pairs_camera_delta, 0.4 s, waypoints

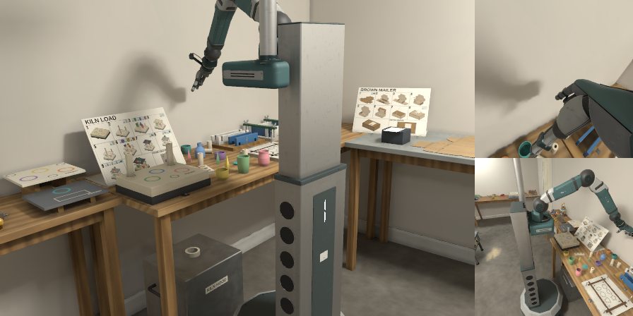R -213 -354 2097, -47 84 28, 11 -26 96, 68, tips 15 -9 124, 15 103 124, 6 43 75. Base. Camera 1326, -3 -97 -25

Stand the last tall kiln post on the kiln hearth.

position x=+3 y=+95 z=+25 rotation rx=+0.1 ry=+0.1 rz=+0.0 thumb thumb_x=+0 thumb_y=+0 thumb_z=+0 index index_x=+0 index_y=+0 index_z=+0 middle middle_x=+0 middle_y=+0 middle_z=+0
